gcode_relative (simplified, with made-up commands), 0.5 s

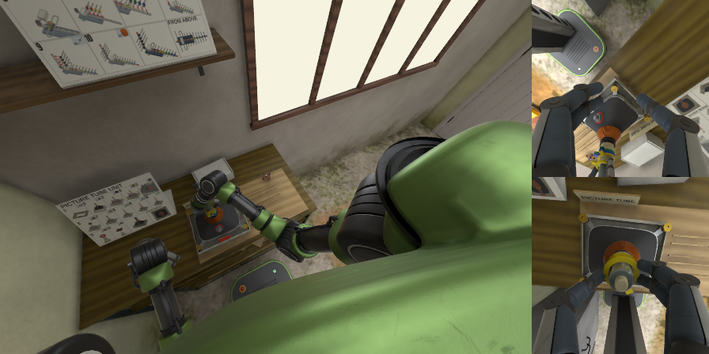R 484 77 1052, 18 3 -98, 18 -98 0, 42, tips 0 -30 145, 12 30 146, -12 29 146. L 349 270 1073, 0 0 -100, 76 65 0, 46, tips 0 31 145, 12 -31 147, -12 -31 146. Base. Camera 94 -29 1820, 47 -23 -85, -43 -90 0

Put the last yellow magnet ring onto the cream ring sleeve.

T1 G91 G1 X2.0 Y-0.1 Z-2.1 A-0.8 B2.2 C0.0 S27.8
T2 G91 G1 X0.0 Y0.0 Z0.0 A0.0 B0.0 C0.0 S45.7
